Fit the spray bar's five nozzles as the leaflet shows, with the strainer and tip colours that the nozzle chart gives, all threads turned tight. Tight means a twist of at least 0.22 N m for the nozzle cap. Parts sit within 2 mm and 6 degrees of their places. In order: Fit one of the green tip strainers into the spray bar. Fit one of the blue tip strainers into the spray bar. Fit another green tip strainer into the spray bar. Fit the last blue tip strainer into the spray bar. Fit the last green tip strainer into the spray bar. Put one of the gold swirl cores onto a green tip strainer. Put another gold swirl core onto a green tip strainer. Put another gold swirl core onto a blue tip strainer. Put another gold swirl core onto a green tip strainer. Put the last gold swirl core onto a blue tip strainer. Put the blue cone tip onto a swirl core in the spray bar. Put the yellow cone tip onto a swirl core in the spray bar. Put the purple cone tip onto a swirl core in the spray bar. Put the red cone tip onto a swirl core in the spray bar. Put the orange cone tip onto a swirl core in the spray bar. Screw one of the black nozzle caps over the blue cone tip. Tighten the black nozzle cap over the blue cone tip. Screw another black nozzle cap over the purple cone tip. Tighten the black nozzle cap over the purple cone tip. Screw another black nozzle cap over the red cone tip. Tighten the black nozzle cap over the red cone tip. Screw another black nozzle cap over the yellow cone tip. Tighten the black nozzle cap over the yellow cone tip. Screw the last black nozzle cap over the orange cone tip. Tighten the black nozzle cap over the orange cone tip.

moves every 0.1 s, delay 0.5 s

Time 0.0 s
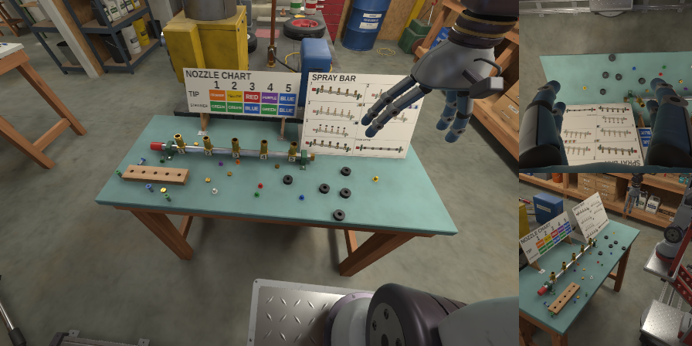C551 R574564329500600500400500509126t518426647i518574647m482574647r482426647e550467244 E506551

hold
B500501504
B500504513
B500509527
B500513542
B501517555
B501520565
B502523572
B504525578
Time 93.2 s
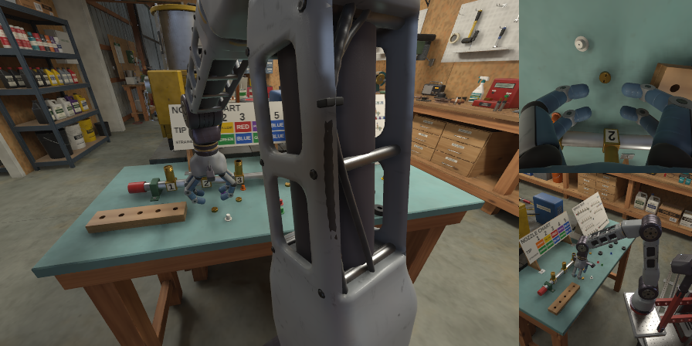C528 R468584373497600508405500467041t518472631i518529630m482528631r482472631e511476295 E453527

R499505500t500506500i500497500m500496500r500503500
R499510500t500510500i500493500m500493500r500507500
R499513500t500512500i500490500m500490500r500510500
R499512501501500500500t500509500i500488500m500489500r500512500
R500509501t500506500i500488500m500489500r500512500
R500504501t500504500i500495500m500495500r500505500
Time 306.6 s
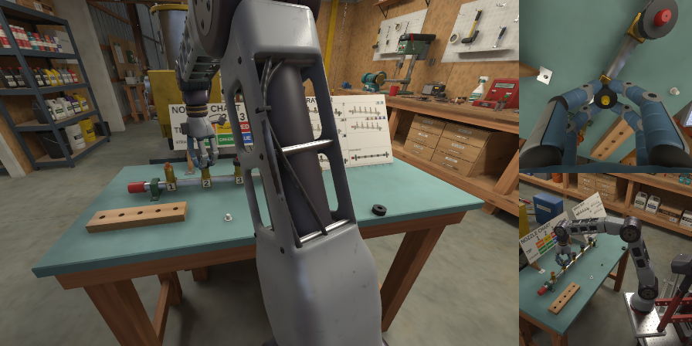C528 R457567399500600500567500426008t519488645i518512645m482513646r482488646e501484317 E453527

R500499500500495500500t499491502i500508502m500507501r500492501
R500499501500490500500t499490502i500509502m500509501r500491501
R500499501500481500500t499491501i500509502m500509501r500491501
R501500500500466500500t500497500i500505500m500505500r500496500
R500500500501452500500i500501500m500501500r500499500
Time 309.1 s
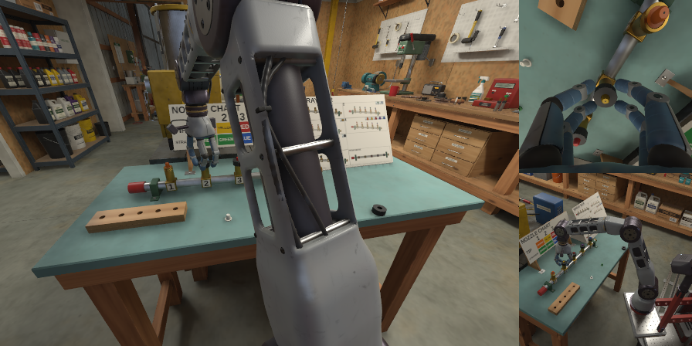C528 R457567399500600500425500566027t518479647i518521647m482522647r482478647e501484316 E453527

R500500500500442500500
R500500500500442500500
R500500500500442500500
R500500500500442500500
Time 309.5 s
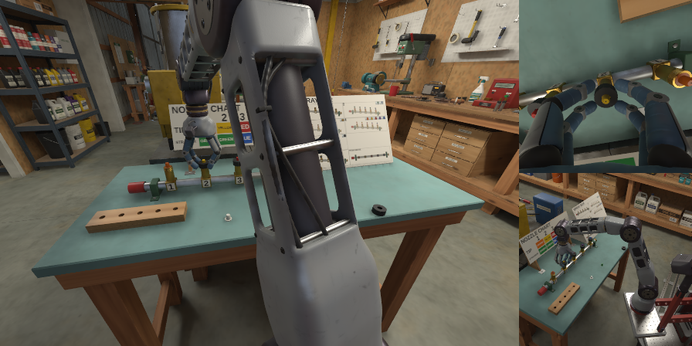C528 R458567399500600500402500481027t518479647i518521647m482522647r482478647e501484317 E453527

R500500500500442501500
R500500500500445501500
R500500500500464500500
R500500500500485500500
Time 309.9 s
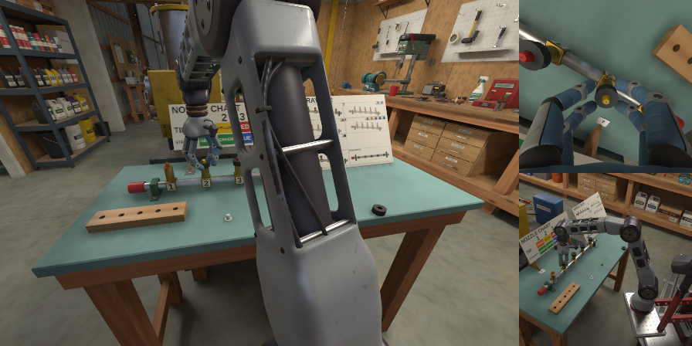C528 R457567399500600500438500422027t518479647i518521647m482522647r482478647e501484317 E453527

hold
hold
hold
R500500500500501500500t500504500i500497500m500497500r500504500
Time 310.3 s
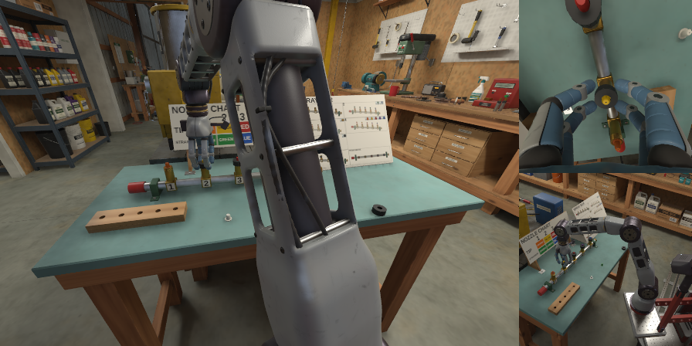C528 R458567399500600500520500402027t518479647i518521647m482522647r482478647e501484317 E453527

R500500500500502500500t500505500i500495500m500495500r500505500
R500500500500503500500t500505500i500495500r500505500
R500500500500503500500t500505500i500495500m500495500r500505500
R500500500500503500500t500504500i500495500m500495500r500505500
R500500500500505500500t500503498i500495498m500495498r500505498
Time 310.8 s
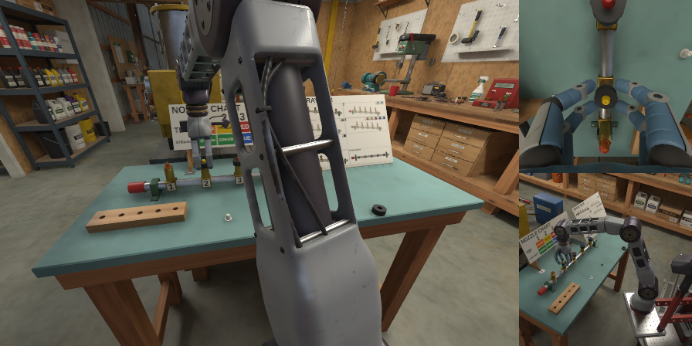C528 R457567399500600500525500403027t518479647i518521647m482522647r482478647e501484317 E453527

R500500500500511500500t500507497i500490496m500489496r500511496
R500500500500520500500t500508497i500489495m500487495r500512495
R500500500500535499500t500507497
R500499500500548499500i500490496m500488495r500511495
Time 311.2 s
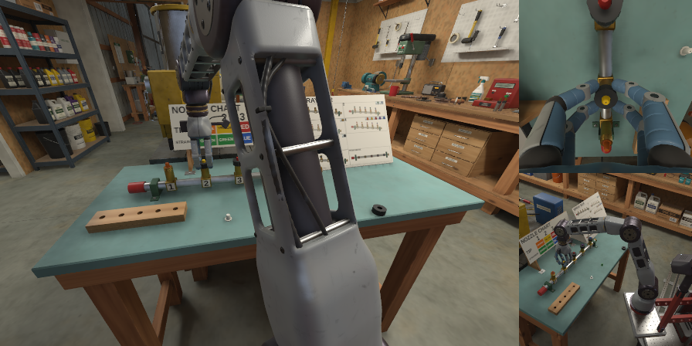C528 R457567399500600500522500402015t518485647i518516647m482517647r482484647e501484317 E453527

R500499500500556499500i500490496
R500499501500558500500t499506498i500489496m500487495r500512495
R500499501500558500500t499507497i500487495m500485494r500514494
R500499501500558500500t499508496i500485493m500483493r500516493
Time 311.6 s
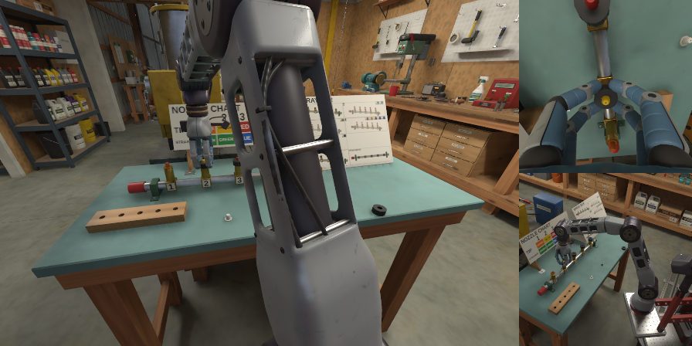C528 R458567399500600500502500400008t519488645i518512645m482515646r482487646e501484317 E453527

R500499501500558499500t500509496i500484493m500482492
R500499501500558499500i500485493
R500499501500558499500
R501499501500558500500
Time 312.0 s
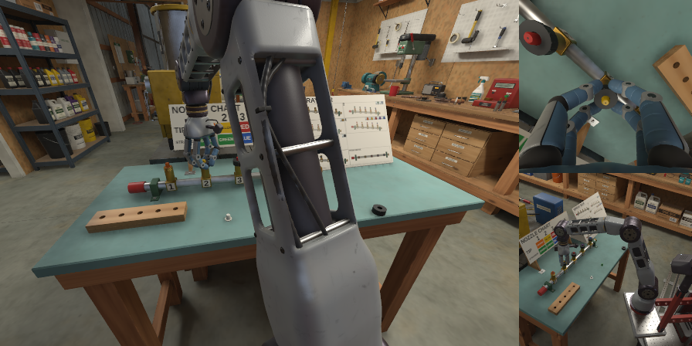C528 R458567399500600500432500427007t519489645i518512645m482515646r482487646e501484317 E453527

R501499501500558500500
R501499501500558500500t499507497i500486494m500484493r500515493
R501499501500558499500
R501499501500558499500
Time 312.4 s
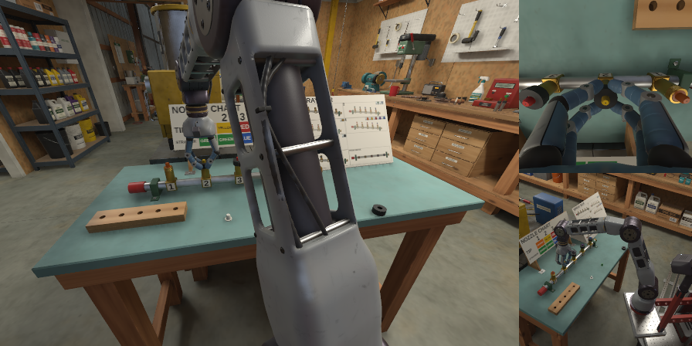C528 R457567399500600500400500498005t519490645i518511645m482514646r482487646e501484317 E453527

R501499501500558499500t499506497i500487494m500485494r500514494
R501499501500558500500
R501499500500558500500
R502499500500558500500
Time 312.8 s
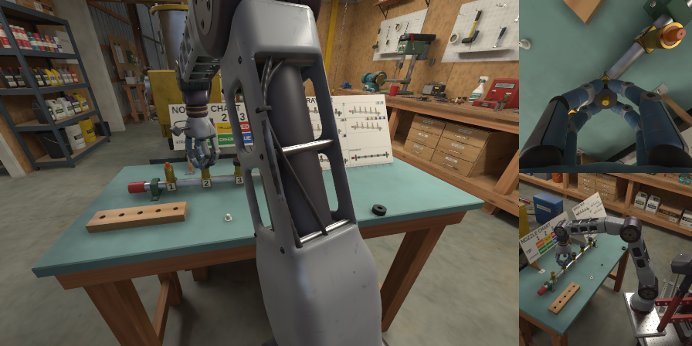C528 R457567399500600500429500570005t520490645i518511645m482514646r482487646e501484317 E453527

R501499500500558499500
R501499500500558499500t499507497i500487494r500516493
R501499500500558500500
R501499500500558500500m500484493
